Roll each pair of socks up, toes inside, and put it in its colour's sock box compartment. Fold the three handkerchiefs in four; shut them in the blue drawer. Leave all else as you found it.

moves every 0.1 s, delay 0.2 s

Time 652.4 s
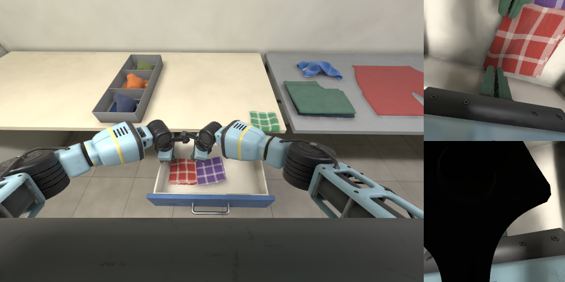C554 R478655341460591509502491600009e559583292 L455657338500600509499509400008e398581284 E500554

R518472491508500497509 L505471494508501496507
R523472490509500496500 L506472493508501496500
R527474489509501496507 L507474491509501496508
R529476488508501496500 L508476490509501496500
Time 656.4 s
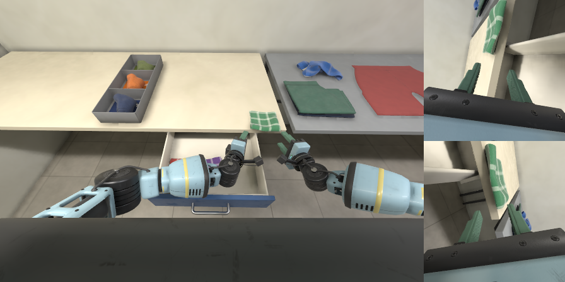C554 R577634350487527595501404528048e630575254 L539634349543527586499596470051e443599282 E500554

L502501502501500500500
hold
hold
R499500503500500499500
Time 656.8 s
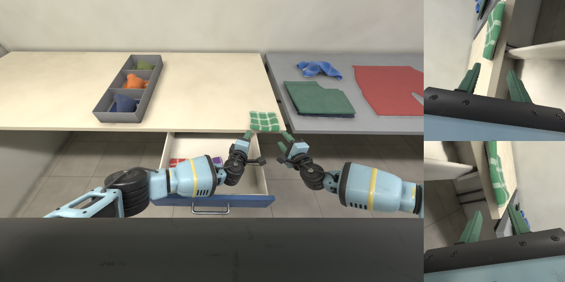C554 R578636352488526596501403526048e629576256 L542635350544525586499596473051e446599281 E500554

R498499507 L500500500
R496499512500501499500
R496499515500502499500
R496498516
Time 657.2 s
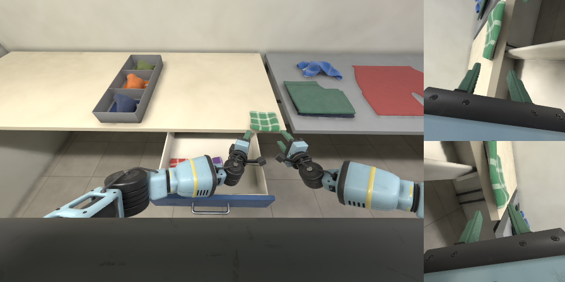C554 R577635355488526596500403526048e627576257 L542635350544525586499596473051e446599281 E500554

R496498516500501499500
R497499516
R497499516500501500497
R498498513
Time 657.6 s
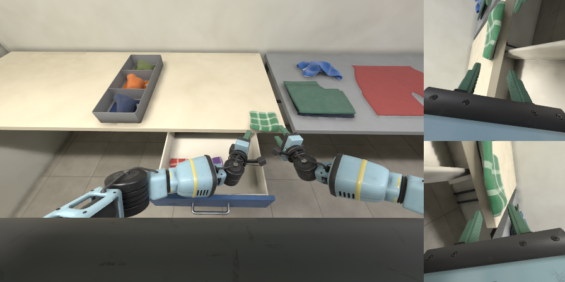C554 R576635362490526596499403526048e624578262 L542635350544525586499596473051e446599281 E500554

R499499509
R500500505
hold
hold
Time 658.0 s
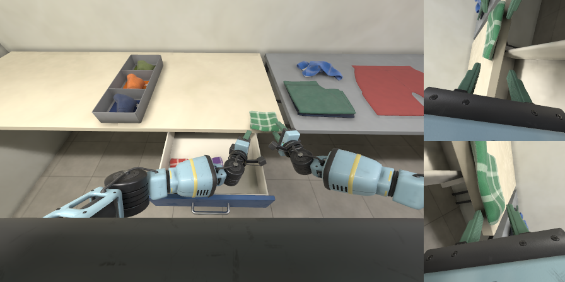C554 R575634366491526596500403526045e622578264 L542635350544525586499596473051e446599281 E500554

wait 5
R500500500500500500494
hold
R500499500500500500493
R500499500
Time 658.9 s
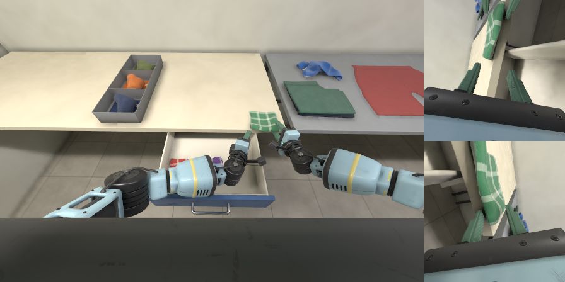C554 R575634366491526596500403526039e622578264 L542635350544525586499596473051e446599281 E500554

hold
hold
R500500501501500500494
hold
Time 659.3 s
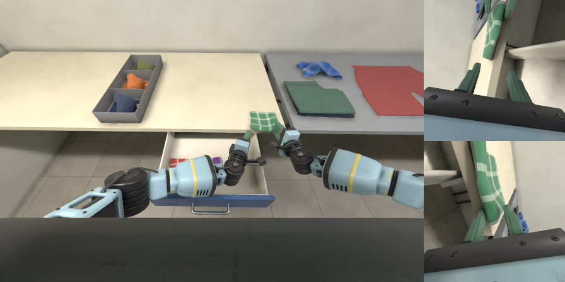C554 R575634366491526596500403526035e622578264 L542635350544525586499596473051e446599281 E500554

R500499501
hold
R500500501500500500494
R500501501
R500501501501500500492
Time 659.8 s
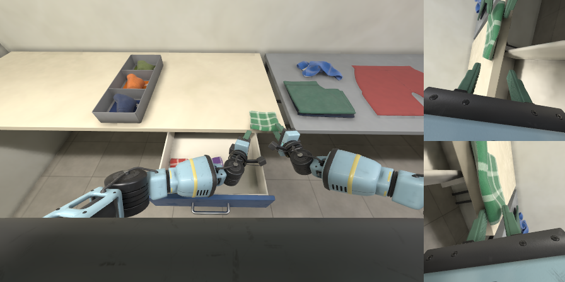C554 R575635365491526596500403526024e622578264 L542635350544525586499596473051e446599281 E500554

R500502501
R500501501500500500494
R500502501
R499503501500500500493
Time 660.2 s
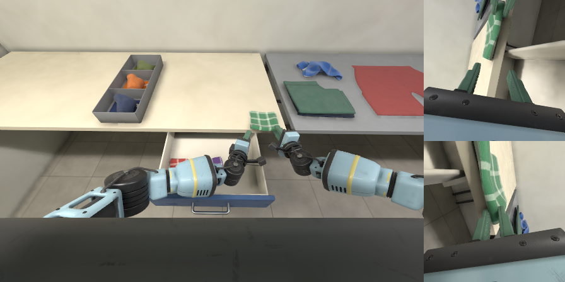C554 R575636365491526596500403526013e622579264 L542635350544525586499596473051e446599281 E500554

R499505500
R499505500500499500495
R500506500500499501495e499500502
R500504500500500501495
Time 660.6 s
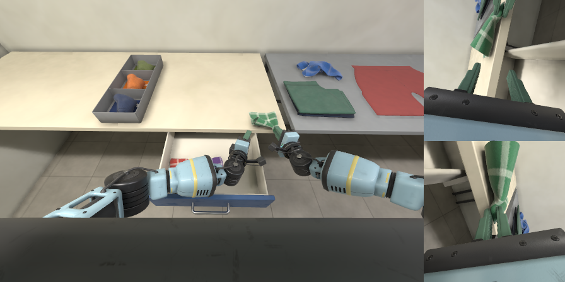C554 R575636365492525596500403526010e622579264 L542635350544525586499596473051e446599281 E500554

hold
hold
hold
hold
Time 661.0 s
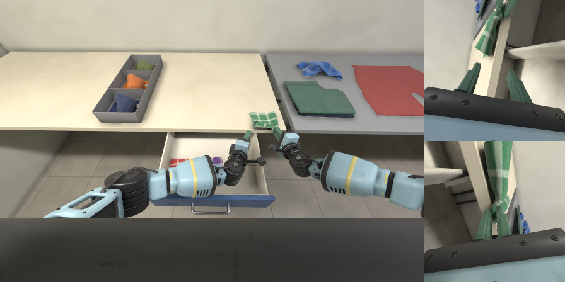C554 R575637365491525596501403525010e621579264 L542635350544525586499596473051e446599281 E500554

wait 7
R500501498
R500501496498500499500
R500501494499500499500
R500500492500501499500
R500500490501502500500
R501501491502502500500
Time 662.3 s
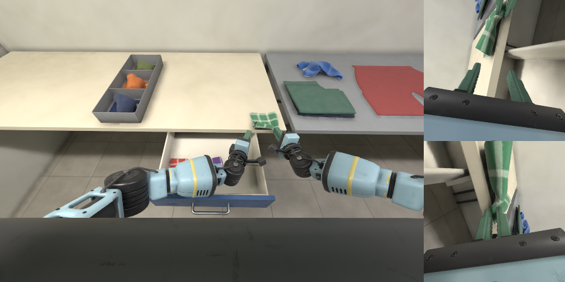C554 R575637363491526596500403526010e622579263 L542635350544525586499596473051e446599281 E500554

R501501491502502499500
R500500492502502499500
R499500493502502500500
R499501495
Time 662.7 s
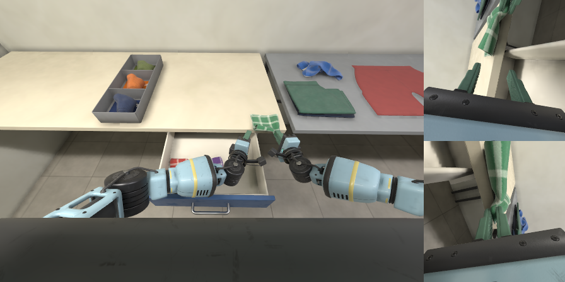C554 R575637360494524597500403524010e623580261 L542635350544525586499596473051e446599281 E500554

hold
hold
hold
L503498501499500499500
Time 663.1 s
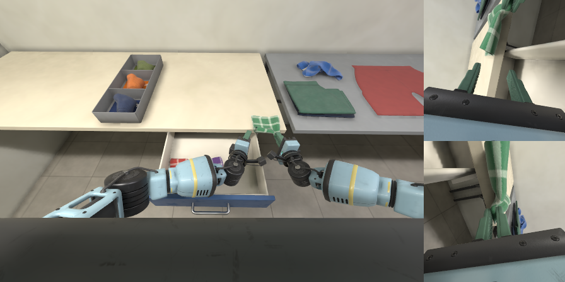C554 R575637357496522597500402522010e623581260 L542635350544525586499596473051e446599281 E500554

L506496502497500499505
L510494504495500500500
L511493506494500500507
L512493507494500500500
L511495508493500500500
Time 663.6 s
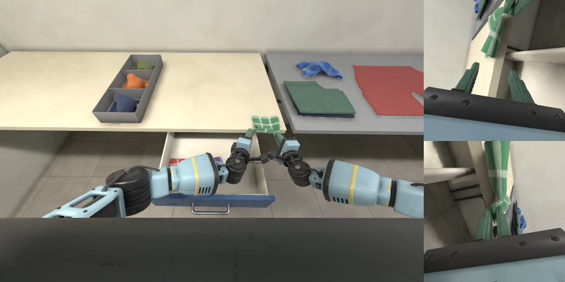C554 R575637358496522597500402522010e623581260 L545633351544529585500595468060e449597283 E500554

R500500499 L511497508493500500500
L510498509495500500500
L509500510496500500500
L508501511497500500500
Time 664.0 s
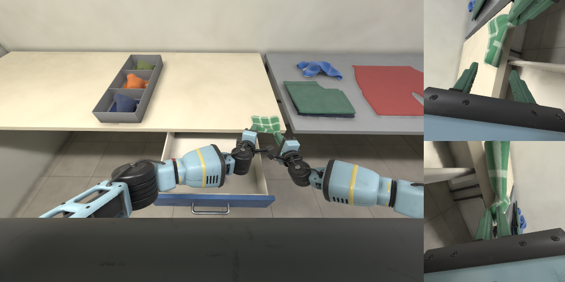C554 R575637357496522597500402522010e623581260 L550631354544537582500591459060e455593284 E500554

L507500513497500500500
L507500514
L505500512498500500500
L503501508
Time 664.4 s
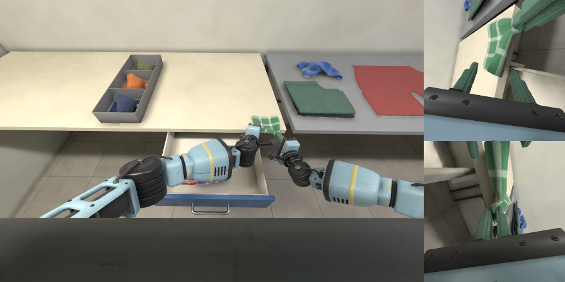C554 R575637357496522597500402522010e623581260 L553631360544541580499589455060e461589285 E500554

L501500505
hold
L500500500
hold
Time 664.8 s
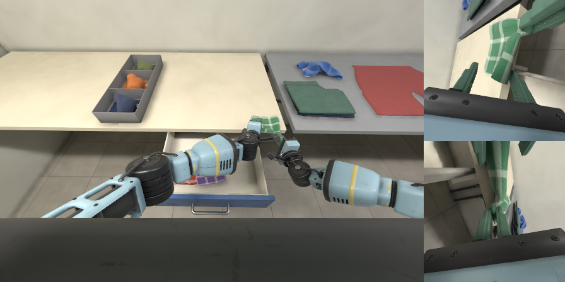C554 R575637357496522597500402522010e623581260 L554631363544542579499588453060e464588285 E500554

L500500499500500500497
L501500499
L501501500
L502502500499499500496
L502502499499499500491
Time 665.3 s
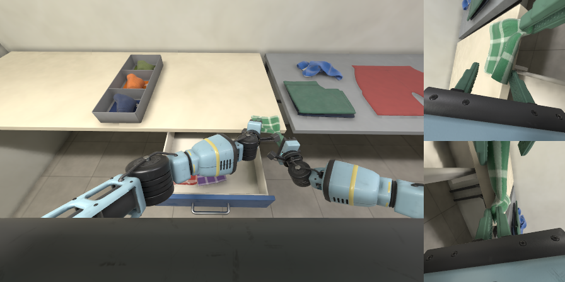C554 R575637357496522597500402522010e623581260 L555631363544542579499589453057e464588285 E500554

L502502498500500500500
L501503499500500500493
L501503499
L501502498500500500493
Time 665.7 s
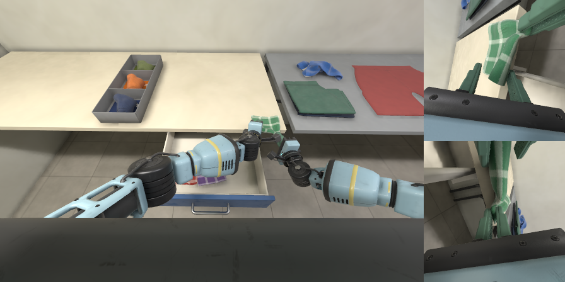C554 R575637357496522597500402522010e623581260 L555632362543543579500588453042e465588284 E500554

L500502498
L499503498500500500490
L499503498500500500492
L500503498500500500493
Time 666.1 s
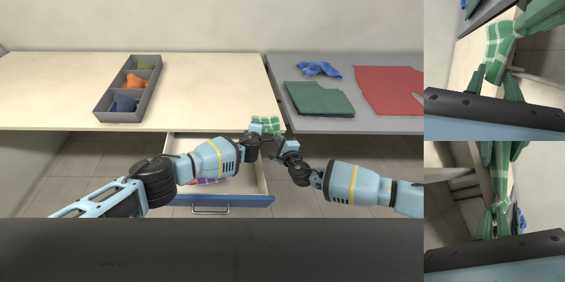C554 R575637357496522597500402522010e623581260 L555633361543543579500588453027e465589284 E500554

L500503498500500500490
L500503498500500500490
L500503498
L500503498500500500493
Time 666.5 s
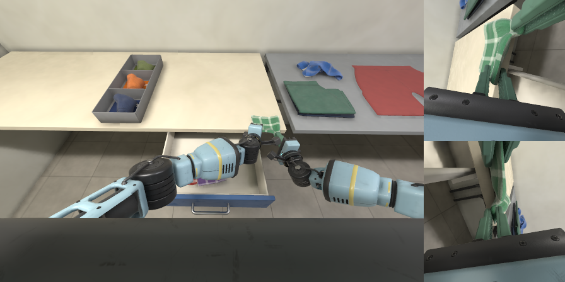C554 R575637357496522597500402522010e623581260 L555634361543543579500588453016e465589283 E500554

L500503498
L500503498
L500503498
L500502499
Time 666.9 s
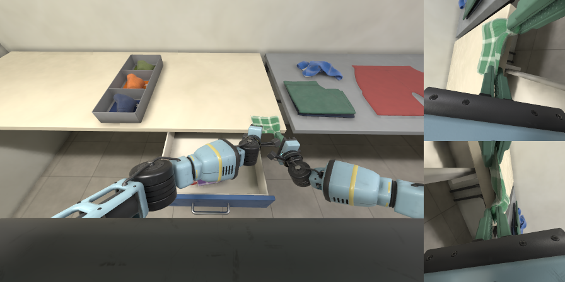C554 R575637357496522597500402522010e623581260 L555636360543543579500588453004e465590282 E500554

hold
hold
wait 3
R501496502498501500500 L500499500
R501492502494501499500 L500497499
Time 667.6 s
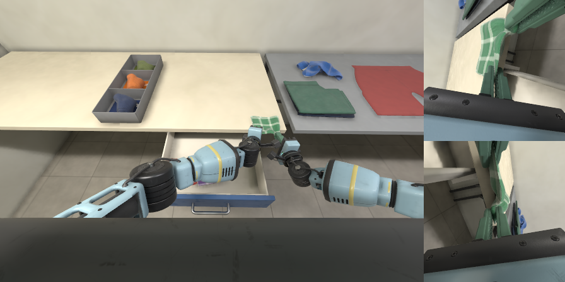C554 R575637357496522597500402522010e623581260 L555636359543542580500588453005e465590282 E500554

R500487503490501499500 L499493499
R500484503488501500500 L499489499
R500483502487501500500 L499487499e493494508
R500484501487500500500 L499487499499501501500
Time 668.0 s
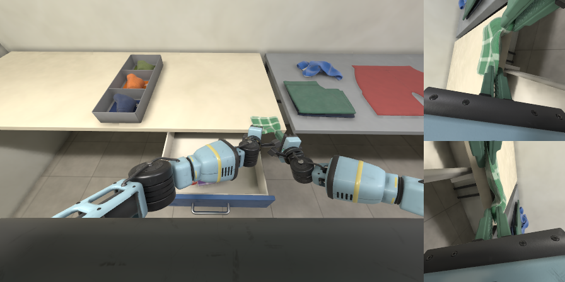C554 R575633358497532595500405532009e626575262 L555634359543543580500588453004e463590283 E500554

R500484501487500500500 L499488499495500501500
R499484500486501499500 L499487498491500500500
R499484499486501499500e501474511 L499485497489500500500
R499485499486501499500 L497484498487500500500
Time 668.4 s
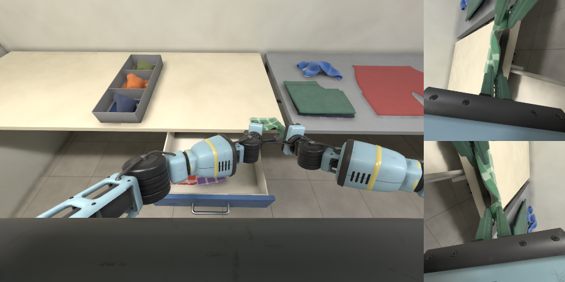C554 R575626359498549587500413549009e628565264 L555629358543547577499586448004e461586287 E500554

R498485498486501499500 L498484497487500500500
R497486497486501500500 L498484496487500500500
R497487497486501500500 L497485495486500500500
R497487497487501499500 L496485495486500500500
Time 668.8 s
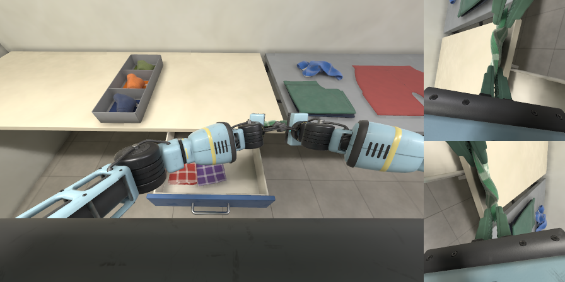C554 R574619358500566575500425566009e628555268 L554622357543560567499575434004e458580291 E500554

R496488495487501499500 L495486493487500499500
R495489493486501500500 L494487491487500499500
R492489489486500500500 L492488487486500500500
R489489486487500500500 L490488484487500500500
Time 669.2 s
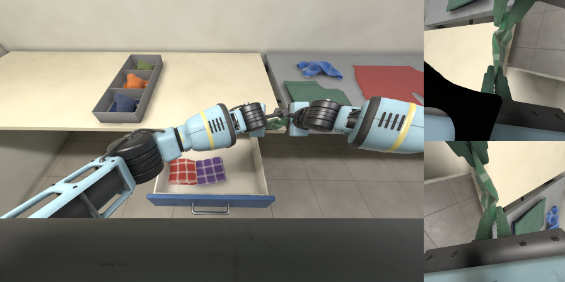C554 R573614356501579561501439579009e626548272 L552616354543572554499560420004e456576294 E500554

R486492485487500500500 L486492485487500500500
R484496487488500500500e489490512 L483496488488500500500
R480499492492500500500 L480499492492500500500
R477501496495500500500 L477501496495500500500
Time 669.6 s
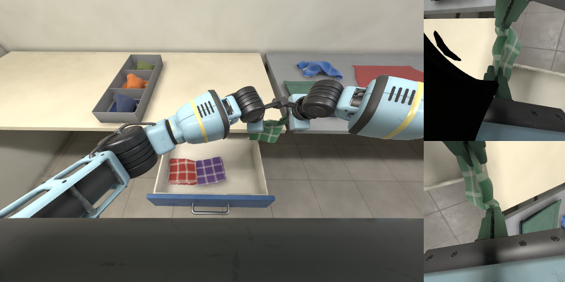C554 R568610350501590544501456590003e623544276 L547612348543582539498543410004e451574296 E500554

R474504498496500500500 L474503499496500500500
R473504501497500500500 L473503501497500500500
R476505503497500500500 L476506502497500500500
R481506504497500500500 L481508504497500500500
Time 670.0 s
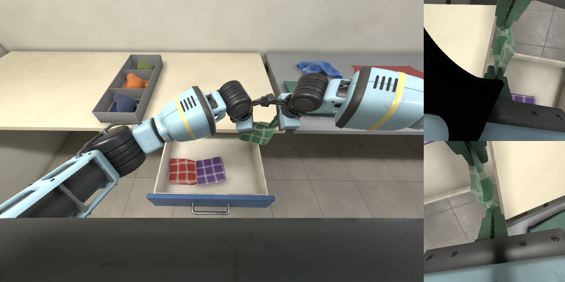C554 R557610349501593537501463593003e615544283 L536612347543585532498536407004e442577297 E500554

R485512504497500500500 L485513505497500500500e489502499
R487519505498500500500 L487518505498500500500
R490524505498500500500 L490523505498500500500
R493525505 L493525505498500500500
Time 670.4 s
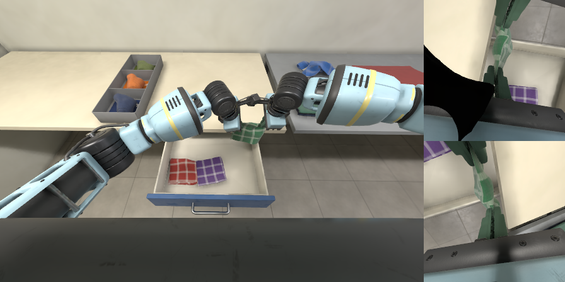C554 R550614351501594533501467594003e609547288 L528617349543586529498532405004e436578296 E500554

R497524505499500500500 L496524505
R499524505e492509504 L498524504
R499524504 L500524504
R500523503 L500524503
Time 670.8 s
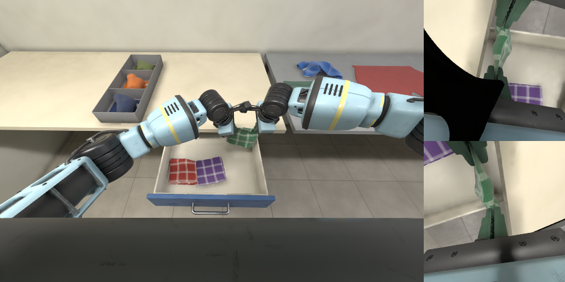C554 R547625353501595531501469595003e604552290 L526627351543586527498530405004e437582294 E500554

R501519502 L500519503
R501514501 L501514502
R501507500 L501507500
hold
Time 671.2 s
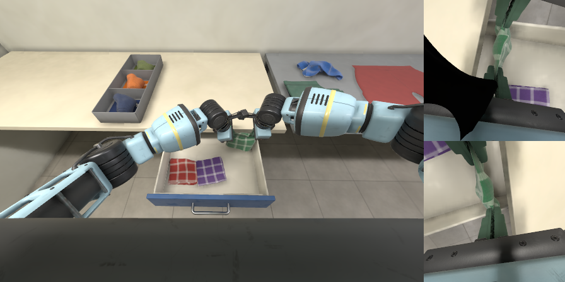C554 R547633354501595531501469595003e603556290 L526635352543586527498530405004e439584293 E500554

hold
R500500500
hold
hold
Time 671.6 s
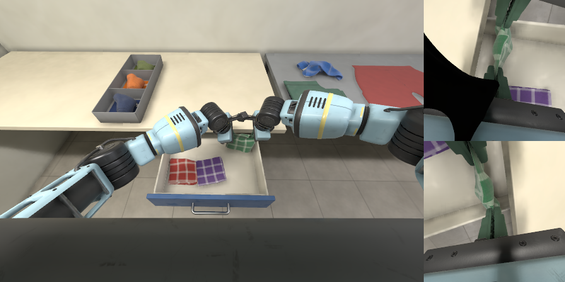C554 R547635354501595531501469595003e602557290 L526637352543586527498531405004e439585292 E500554

hold
hold
hold
hold
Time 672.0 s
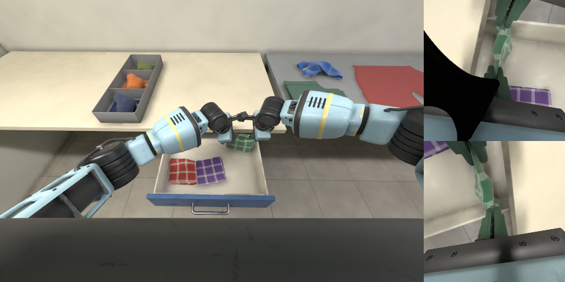C554 R547635354501595531501469595003e602557290 L526637352543586527498531405004e439585292 E500554

R500501500 L500504501
R500503500 L501508502
R500506499501500500500 L501512502501500500500
R500508499 L501513501
R501509497 L500514499501499500500
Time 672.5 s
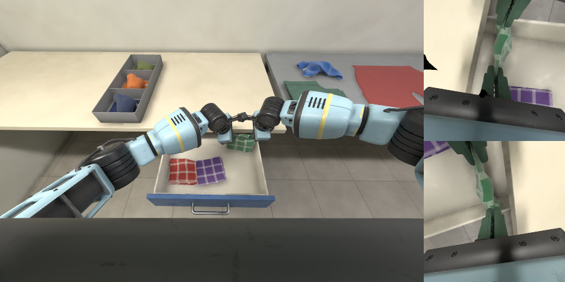C554 R547636354501595531501469595003e602557290 L526639352543586527498531405004e440586292 E500554

R501509495 L500512497501499500500
R501509491500501501500 L500511493
R500509489 L500510490
R500510487 L500509487
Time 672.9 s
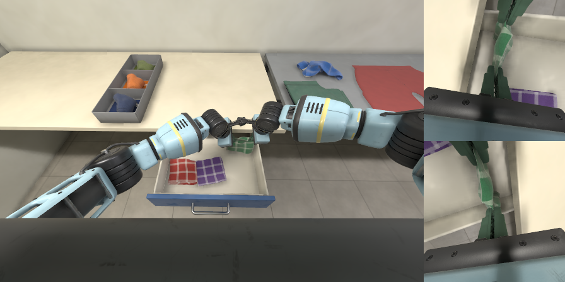C554 R548640353501595532501468595003e603559289 L526645352542586529499532405004e441589290 E500554

R499510486 L500509487
R499509486 L500508488
R500509487e502501498 L500508488e495503497
R500509487499500500500 L500508487499501500500
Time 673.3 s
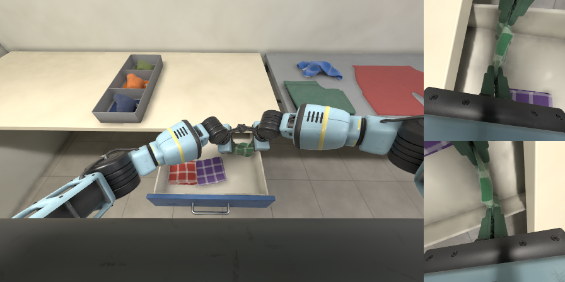C554 R547643348500595532502468595003e604561288 L526648347543586529499532405004e439591288 E500554

R500508488 L500508489
R500510487 L500509488499500500500
R500509487499500500500 L500508489499500500500
R500509487498499500500 L500508489498500500500
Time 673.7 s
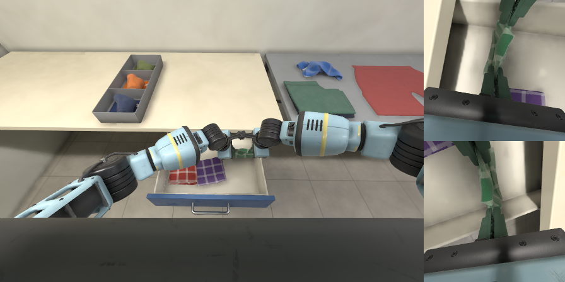C554 R547648342500595532502468595003e606563287 L526652341543586528499532405004e437594286 E500554

R500510488 L500509489498500500500
R501511488498500500500 L500509489498500500500
R500511488 L500509489498500500500
R500510488498500500500 L500509489498500500500
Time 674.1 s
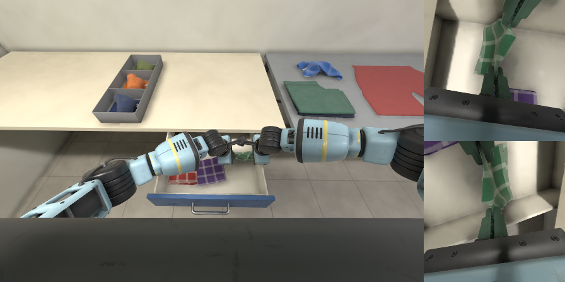C554 R547652336500596530501470596003e607565285 L526656337543587526499529404004e436596285 E500554

R500510488498500500500 L500509489
R501511488498500500500 L500509489498500500500
R500511489497500500500 L500510489497500500500
R500511489496500500500 L500509490496500500500
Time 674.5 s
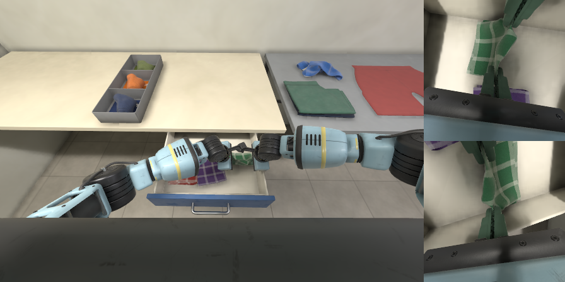C554 R547657331500596527501473596003e607568284 L526660332543587524499527404004e435598283 E500554

R500512489496500500500 L500509490496500500500
R500512489496500500500 L500509490496500500500
R500511489496500500500 L500509489496500500500
R500511488495500500500 L501508489495500500500
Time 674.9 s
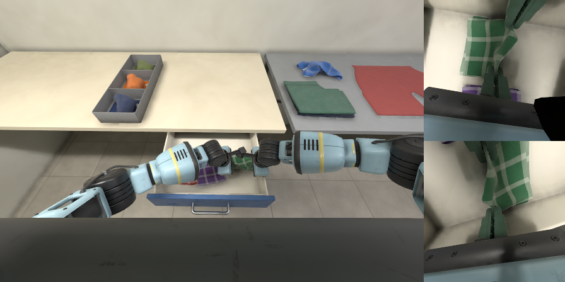C554 R547662326500598522502478598003e606570284 L526664327542589519499522402004e435600281 E500554

R500511487494500500500 L500508489494500500500
R500509489495500500500 L500506490495500500500
R500507491496500500500 L500505492496500500500
R500504495498500499490e497499502 L500504496498500500490
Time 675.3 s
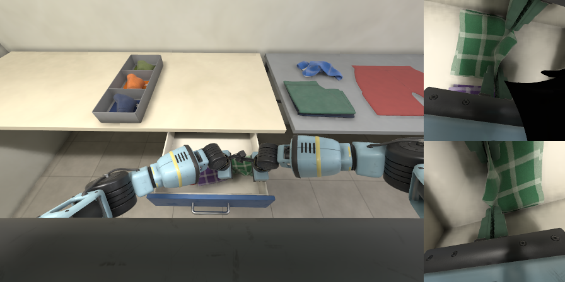C554 R547666322500599516502484599004e606572283 L526666323542590513499515401005e436601280 E500554

R500504497
hold
R501504498498500500500
hold
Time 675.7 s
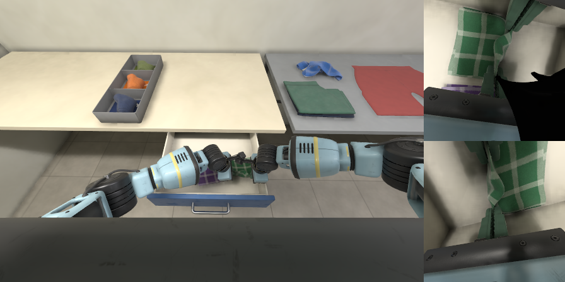C554 R547667321500599513502487599003e605572284 L526668322543590511499513401005e436602280 E500554

hold
hold
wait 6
R501504498499500500510 L500502499499500501509
R501504497499500500504 L500503498
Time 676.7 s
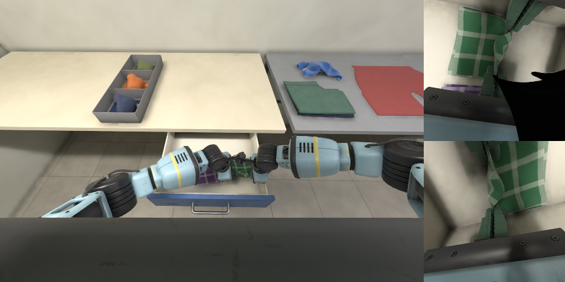C554 R547667321500599513502487599003e605572284 L526667322543590511499513401005e436602280 E500554

L500502498499500500510
R500501498499499500500 L499502496498500500506
R500500496499499500512 L499500497498500500503
R500500496499500499500 L500500496498500500500
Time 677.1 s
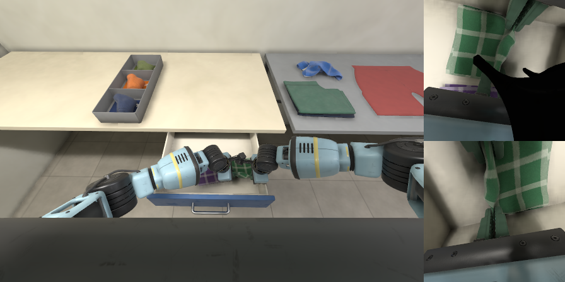C554 R547667320500599511502489599006e605572284 L526668321542590510499512401014e436602279 E500554

R500500496498500500512 L500500496498500500508
R500500496498500500500 L500500495498500500500
R500500497498500500503 L499500496498500500503
R500500497498500500500 L500500496498500500500
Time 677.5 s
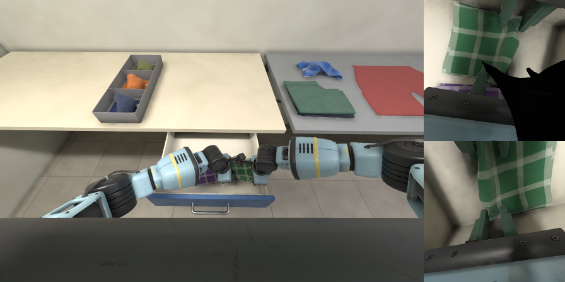C554 R547667318500600509501491600023e605572284 L526668319542590508499509400023e436602279 E500554

R500500498 L500500497
L501500498499500500500
L500501500
hold
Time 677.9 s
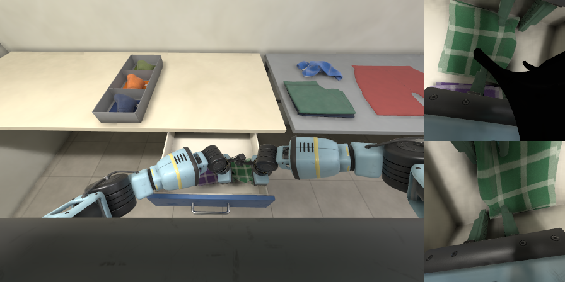C554 R547667317500600507501493600026e605572284 L525668317542591505499507400026e435602279 E500554

hold
R499500498498500500500 L500500497498500500500
R499499496497500500503 L500500494496500500503
R498498494497500500500 L501500490493500500500
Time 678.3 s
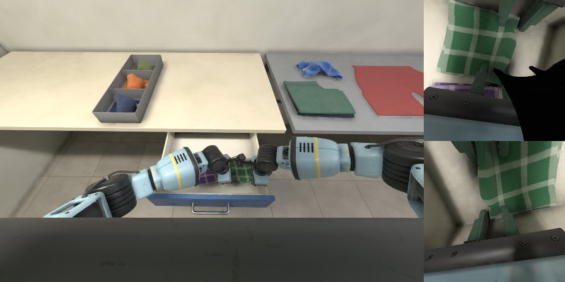C554 R547667316500600506501494600026e605572284 L525668317542591505499506400026e436602279 E500554

R498498493496500500500 L501499487490500500500
R499499493 L501499486489500499500
R500499493498500500500 L500498487490500499500
R500496494 L498495491494500500500
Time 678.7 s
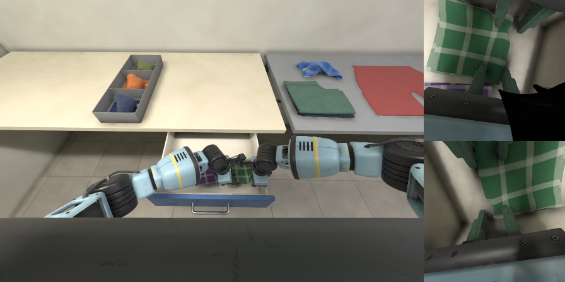C554 R546667314500600501501499600029e605572284 L526668313542591494499494400029e437602279 E500554

R500492497 L497492495
R500489499 L496490497
R500487499 L496488498
R499487499 L496488499501500500500
